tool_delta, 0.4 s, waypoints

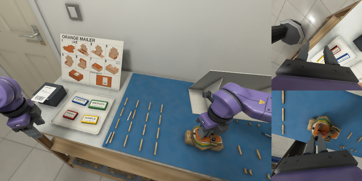R 270 498 245, 0 100 0, 96 0 27, 13. L -378 477 252, 0 100 0, -31 0 95, 50. Base. Camera 623, 0 72 69, 100 0 0

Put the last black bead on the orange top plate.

R498500522500500499487 L500500500 B500500500
